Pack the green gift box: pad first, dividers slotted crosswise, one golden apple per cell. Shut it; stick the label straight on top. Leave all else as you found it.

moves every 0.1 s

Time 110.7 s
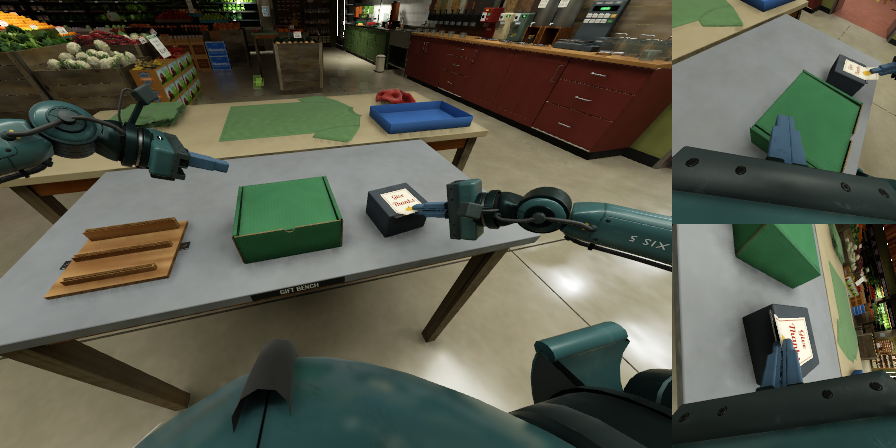C543 R546586354434548558481415549000e632545267 L443563363566555552562500421000e378530265 E487543

hold
hold
hold
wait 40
R500498500
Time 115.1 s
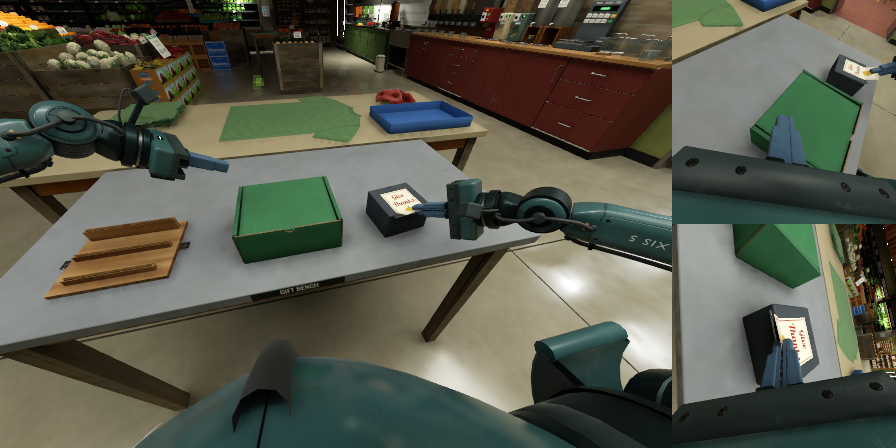C543 R546586354434548558481415549000e632545267 L443563363566555552562500421000e378530265 E487543

R500496501
R500491500
R501484500
R501478497
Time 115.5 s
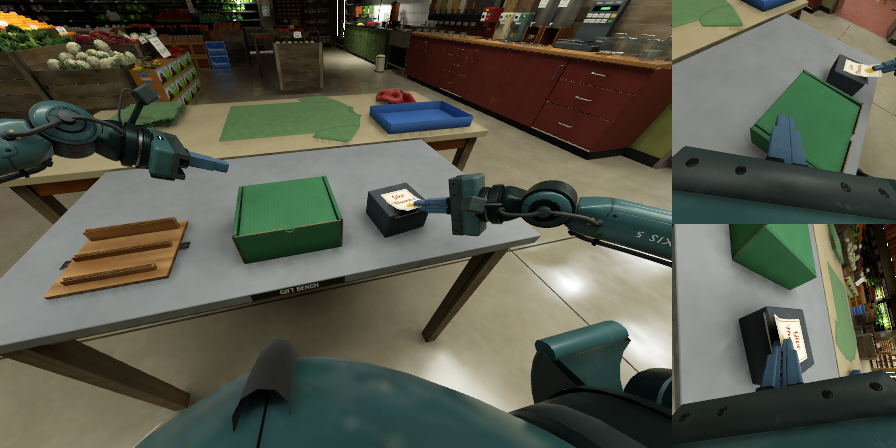C543 R546582354434548558481415549000e632545266 L443563363566555552562500421000e378530264 E487543

R501472494
R497471494
R488472497500501500500
R475477502500502500500
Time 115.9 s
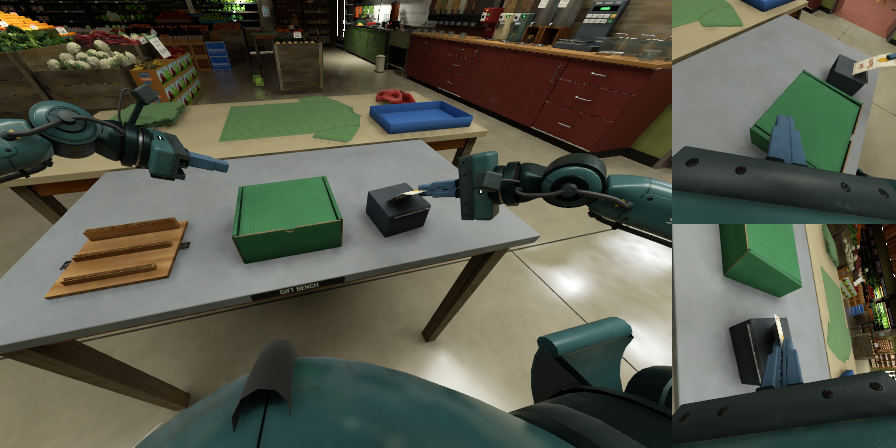C543 R545571352434548558481415549000e632545266 L443563363566555552562500421000e378530265 E487543

R462482506501502499500 L499500500
R454486508501503499500
R451489508501503500500
R449492507501503501500e474475550
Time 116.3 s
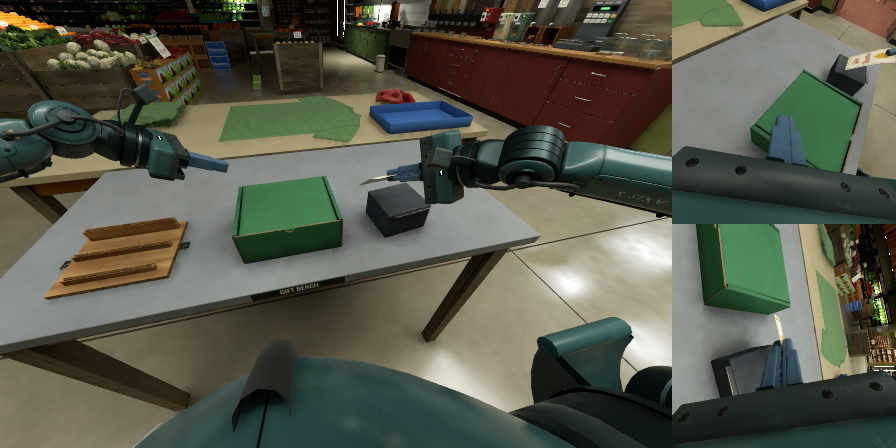C543 R525563355437548561482415549000e626536284 L443563363566555552562500421000e378530264 E487543

R449497505501503501500e468477549
R448498503501503500500e463482548
R448499502e458487545
R448499502501502501500e455490541
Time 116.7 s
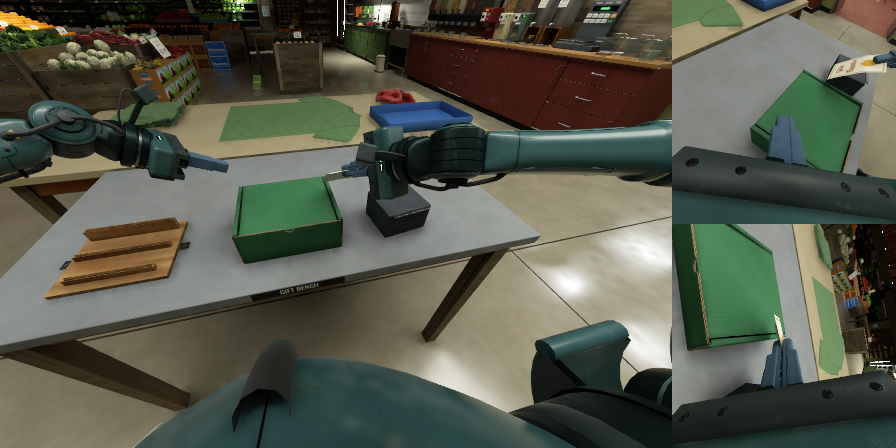C543 R503562357440548564483414549000e609528306 L443563363566555552562500421000e378530264 E487543

R448500502501503501500e450492538
R449501503500503501500
R452502504498503501500
R461503504
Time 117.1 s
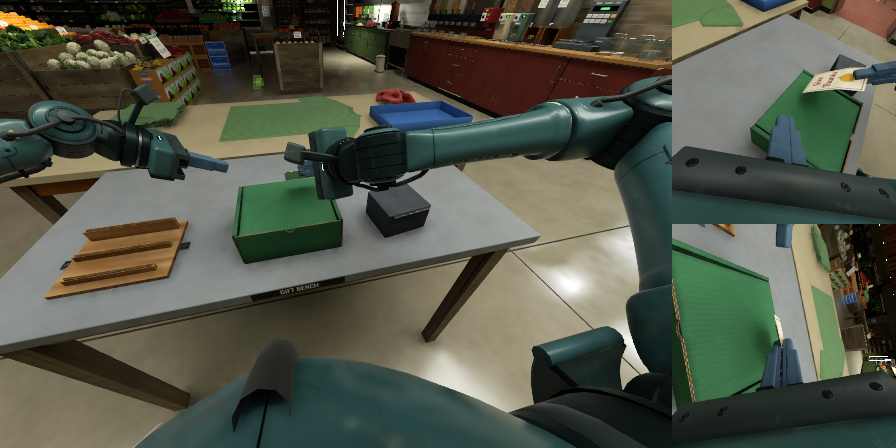C543 R483563358442547566486414549000e587526320 L443563363566555552562500421000e378530264 E487543

R473503502498502501500
R486502502
R495501501
hold
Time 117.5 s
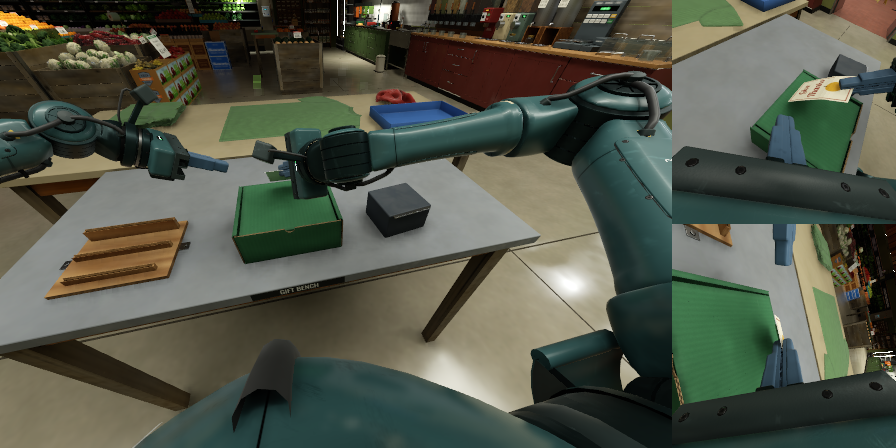C543 R473564359443548566488415552000e579526324 L443563363566555552562500421000e378530264 E487543

hold
R500503500 L503502501
R499507499 L507504502499500501500
R499512497e498502501 L513508504497500503500
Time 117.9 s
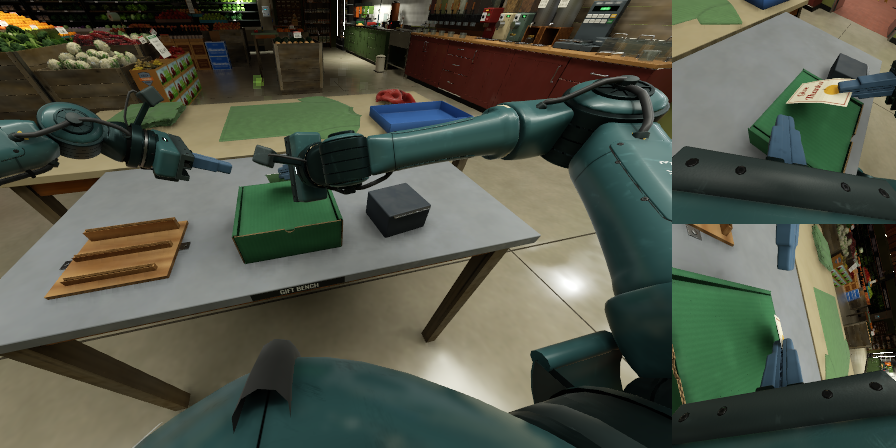C543 R472566359443548566488415551000e578527324 L445565363565556551562500421000e378530265 E487543

R499516495500499500500e498504501 L517510505497500504500
R500518492e499510502 L520512505497500505500
R501518490 L522513506496500505500
R502518490 L525513507497500503500
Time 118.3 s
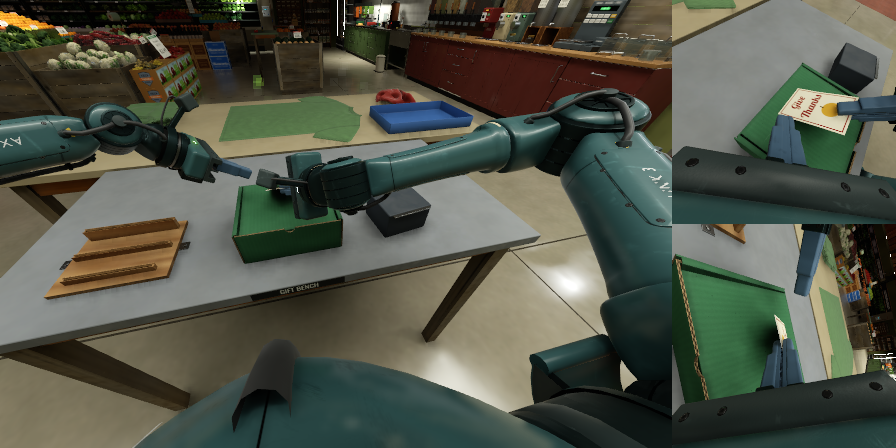C543 R472573355442548566488415551000e578531325 L454570366561563548562500421000e384527272 E487543

R502518490 L528514507498500502500
R502517492 L530516507
R502515494 L530516508
R501511496 L525517506
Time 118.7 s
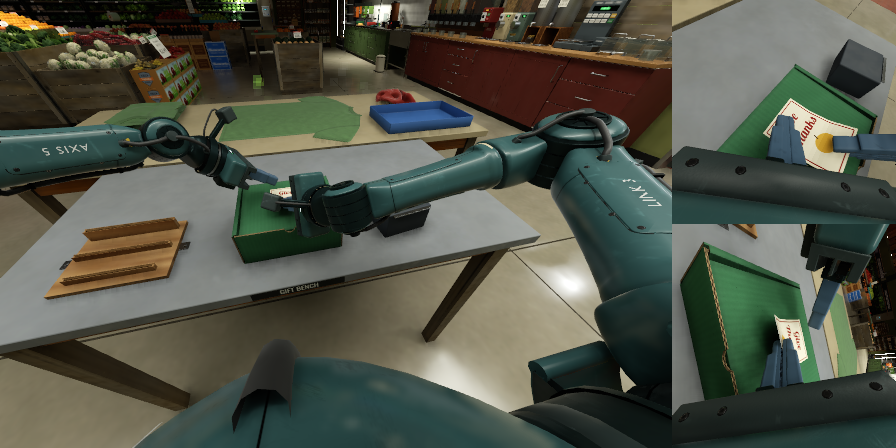C543 R473580352442548566488415551000e578536325 L466576369560565547562500421000e391526281 E487543

R500507498 L519517504
L511516502
R500501499 L505513501
L501509501
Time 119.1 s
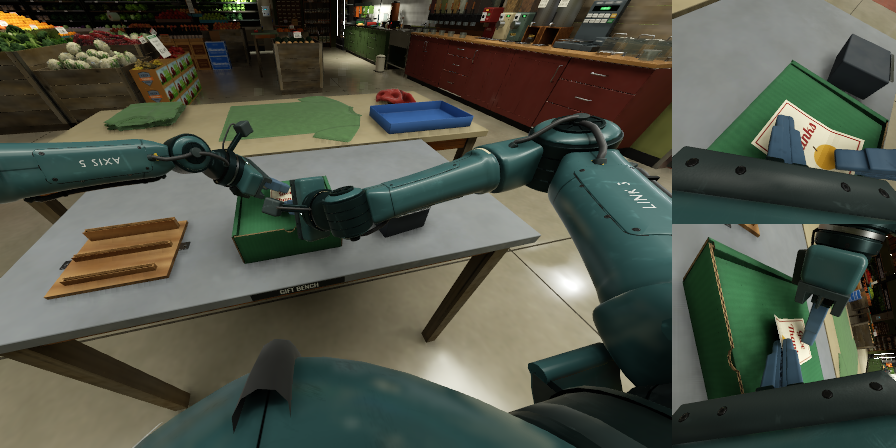C543 R473582351442548566488415551000e578538325 L472583370561564547562500421000e395528284 E487543

L500506500
hold
L499506499
hold
hold
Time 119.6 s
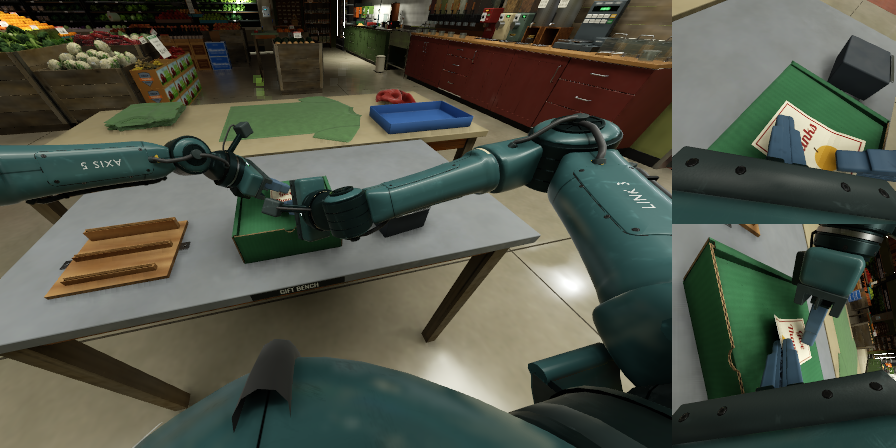C543 R473582351442548566488415551000e578538326 L472583370561563548562500421000e395529285 E487543

R500499499499500500512
hold
hold
hold
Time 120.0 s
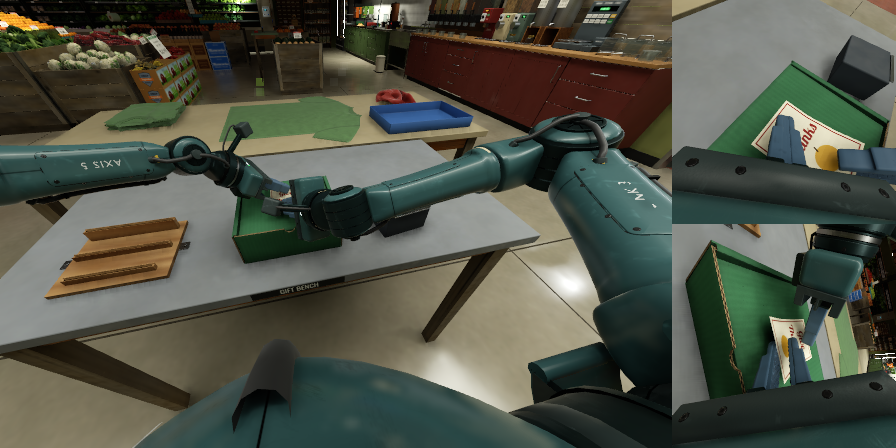C543 R473581351442549566488415552013e578537326 L472583370561563548562500421000e395529285 E487543

R500499501 L499505500
R500498501
hold
R500499501
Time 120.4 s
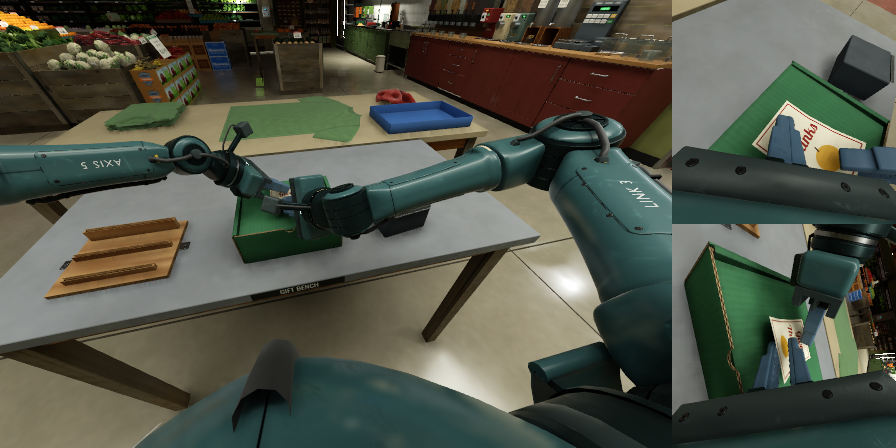C543 R473581351442549566488415552013e578537326 L471583370561563548562500421000e395529285 E487543

hold
hold
R501499499
R503498497
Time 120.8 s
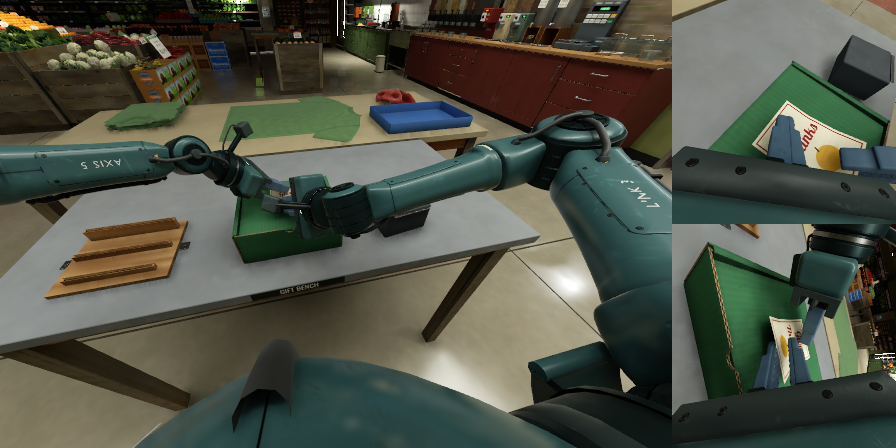C543 R473580351442549566488415552013e578537325 L471583370561563548562500421000e395529285 E487543

R507495494
R513491492500501501500
R521488493499502502540e522492492 L500503498
R531488497498504503540e531492487 L500501497
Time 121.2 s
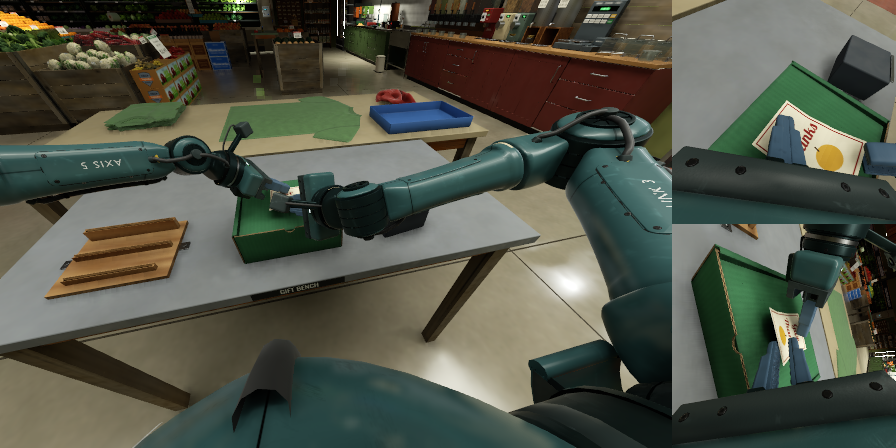C543 R478577348442548566489415552013e584535323 L472583370561563548562500421000e395529285 E487543

R539489503497505504540e540497481 L501498493
R545491507496507506533e547500474 L502495489
R548491509496508507500 L504494485e498485493
R549492510496508507500 L504498483
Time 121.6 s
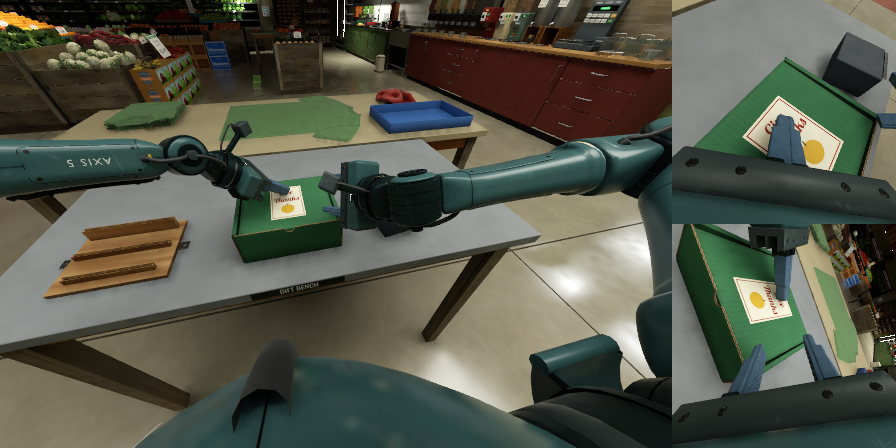C543 R498572350445547569502418557054e603534312 L472581365560564547562500421000e394524282 E487543

R549491510495509508500 L504501485
R549493509495510508500 L502507490
R548492507495509508500 L501507495
R545492504495509508500 L501505498
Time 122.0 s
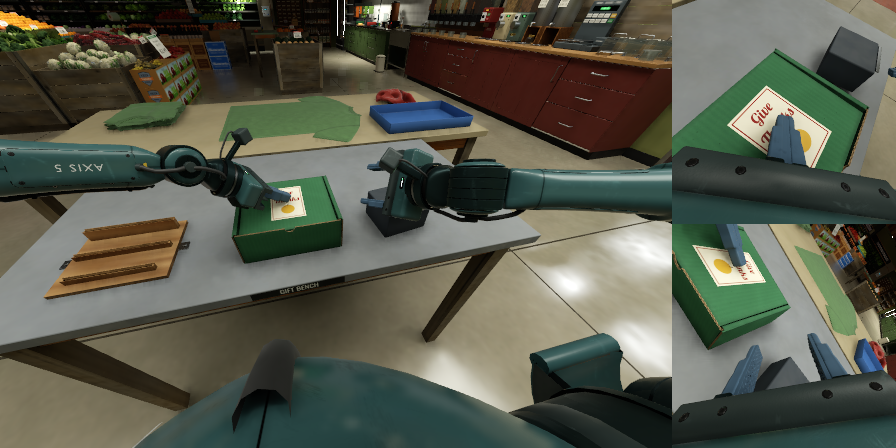C543 R520568354449546573520424562060e620537294 L473583361560564547562500421000e394522281 E487543

R537493502496508506500
R525495501497505504500 L499504500
R514497501498503503500 L499502499
L500500497
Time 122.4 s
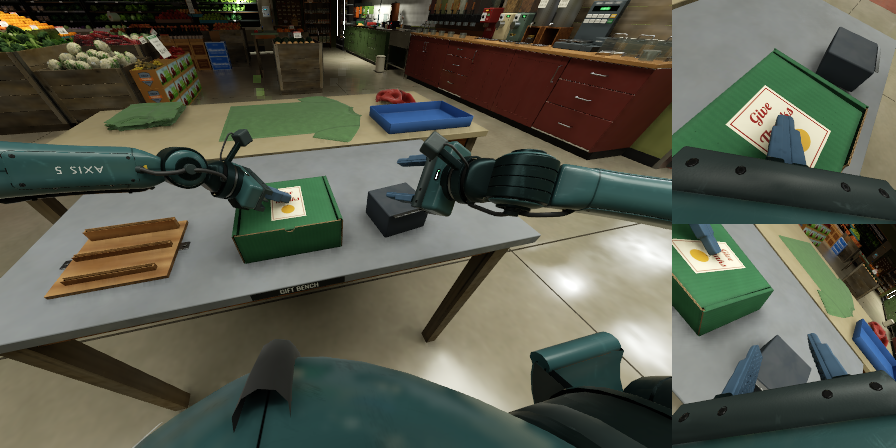C543 R531566355452546575530429563060e627540283 L474583361561564548562500421000e393522281 E487543

L502497494
L503493490
R500500500 L504494485
L504498483
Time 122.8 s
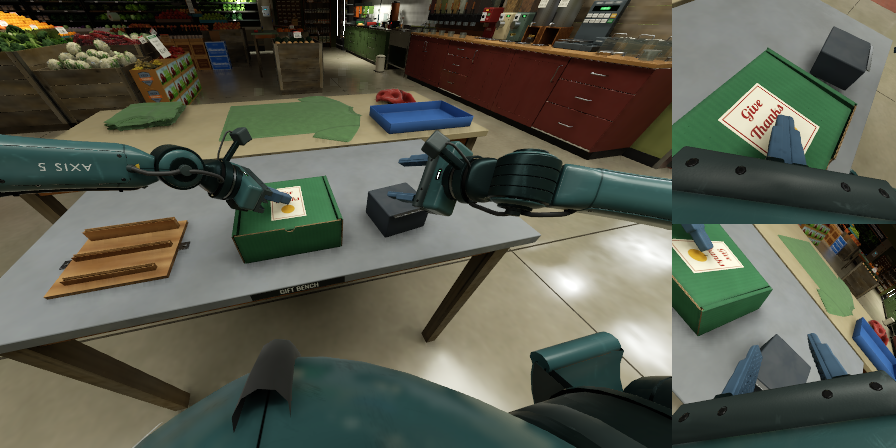C543 R532566355452546575531429563060e627540282 L475581356560564547562500421000e393517279 E487543

L503503485
L502506490
L502507495
L501506499
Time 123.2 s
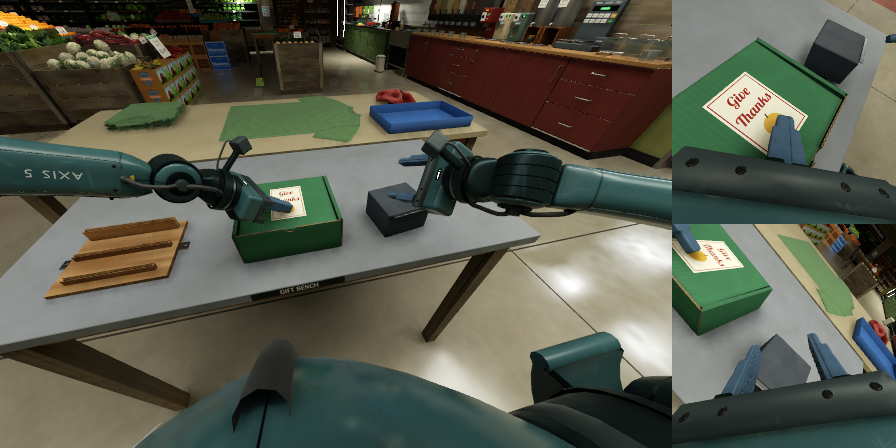C543 R532566355452546575531429563060e627540282 L475583351560564547562500421000e394514278 E487543

L500504500
hold
L498500500
L496495499
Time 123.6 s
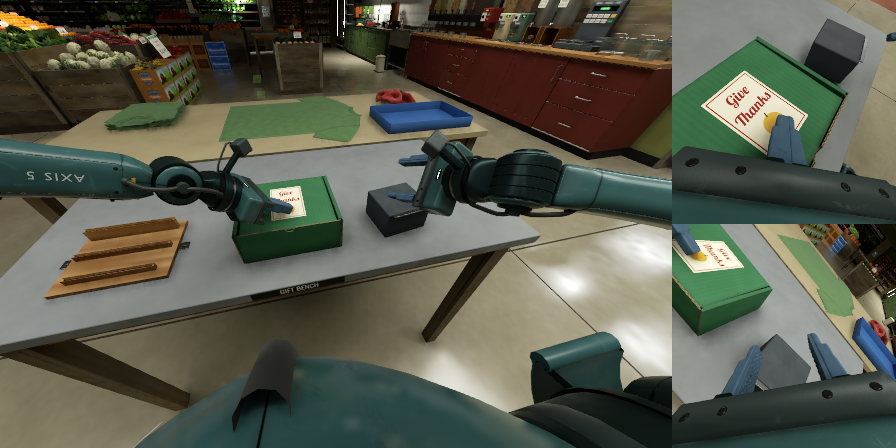C543 R532566355452546575531429563060e627540282 L475583351560564547562500421000e394514278 E487543

L490487499500500500540
L481480498500500500540
L471479497500500500540
L463481496500500500540
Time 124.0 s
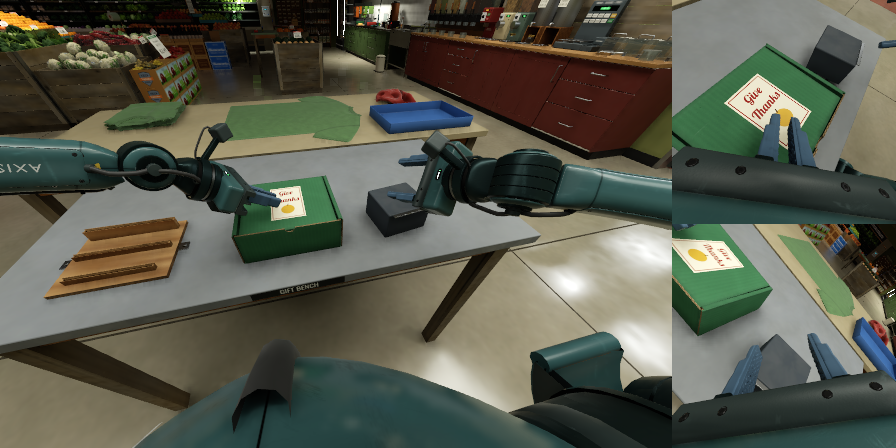C543 R532566355452546575531429563060e627540282 L467576351560564547562500421016e386516271 E487543

L458483496500500500540
L455484497500500500535
L454485497
L455486496e485509475
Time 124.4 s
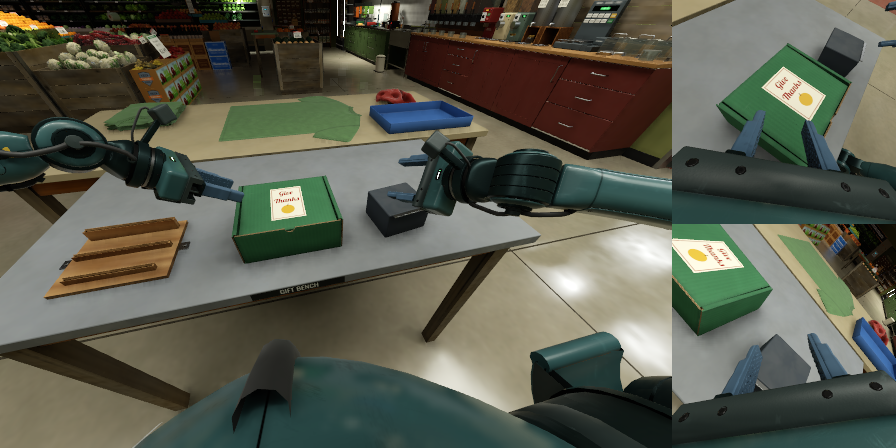C543 R532566355452546575531429563060e627540282 L448569349560564547562500421052e376523259 E487543

L457486496e489506479
L460486497e491507482
L467490498e494504486
L478493499
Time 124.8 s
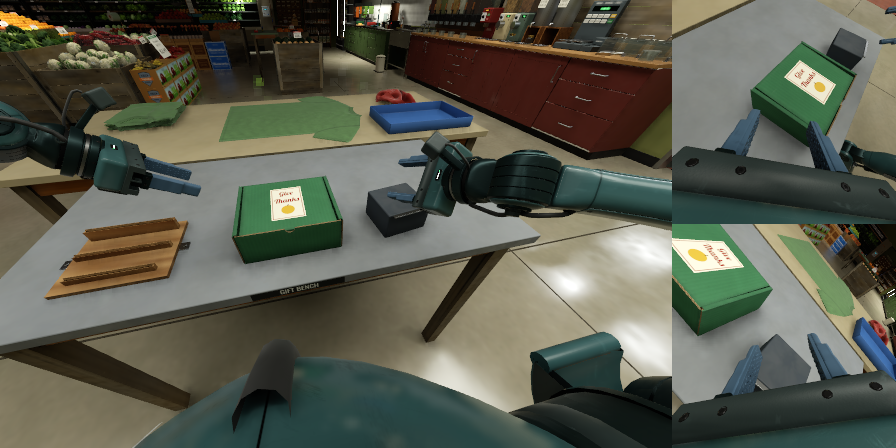C543 R532566355452546575531429563060e627540282 L431563348560564547562500421060e372526250 E487543

L488496499
hold
hold
hold
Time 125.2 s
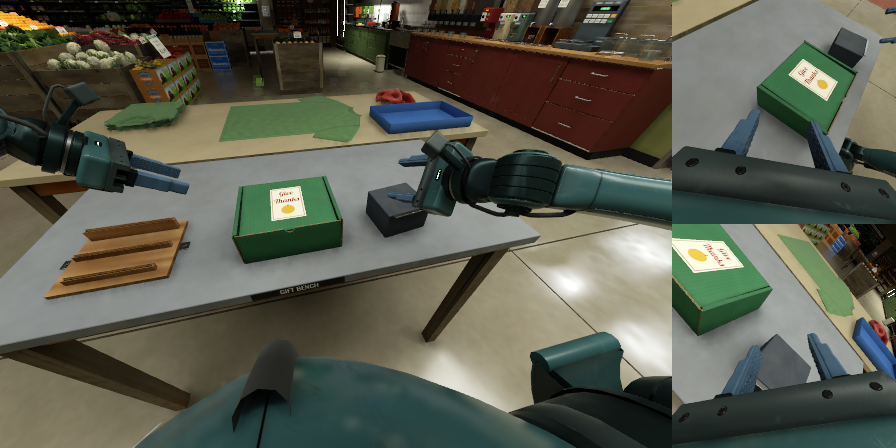C543 R532566355452546575531429563060e627540282 L428562347560564547562500421060e372526249 E487543

hold
hold
hold
hold
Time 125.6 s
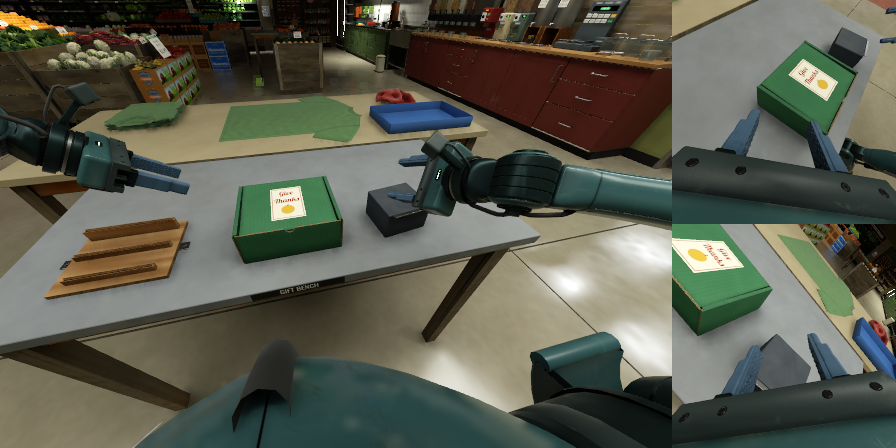C543 R532566355452546575531429563060e627540282 L428562347560564547562500421060e372526249 E487543

hold
hold
hold
hold
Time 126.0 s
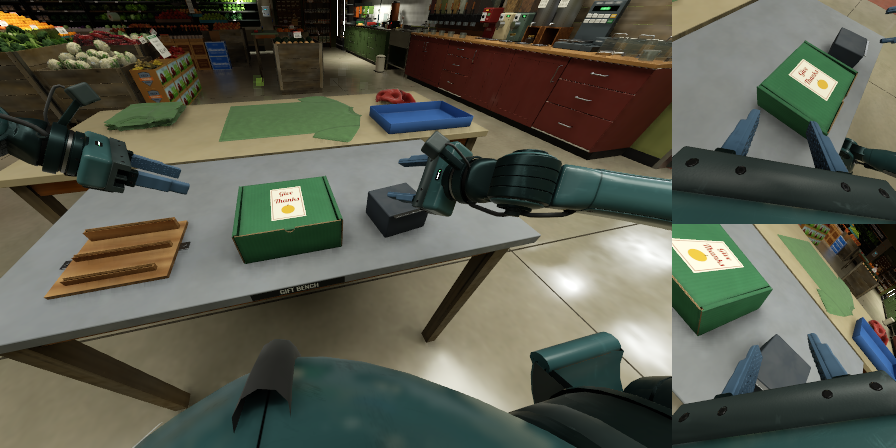C543 R532566355452546575531429563060e627540282 L428562347560564547562500421060e372526249 E487543

done
